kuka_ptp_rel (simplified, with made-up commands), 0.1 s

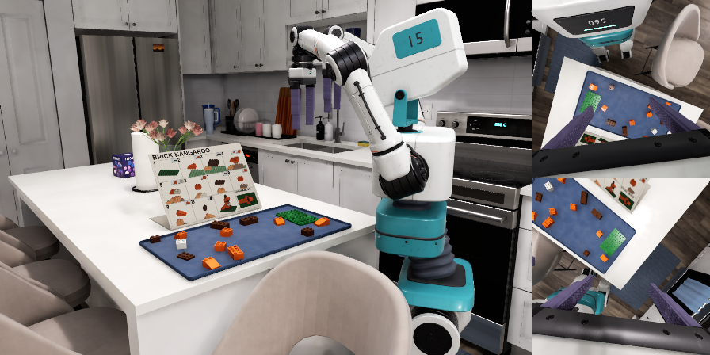R joints -14 146 49 78 144 -115 34, 355 -263 423, 0 0 -100, 0 -100 0, 128. L joints 155 6 -118 67 -25 104 -128, 371 35 394, 0 0 -100, 0 100 0, 128. Torso joints 370. Base. Camera -48 1323 527, 38 -90 -22, -92 -39 -2

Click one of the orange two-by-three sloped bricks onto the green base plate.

SET_base({forward 0.0, left 0.0, turn_left -3.69})
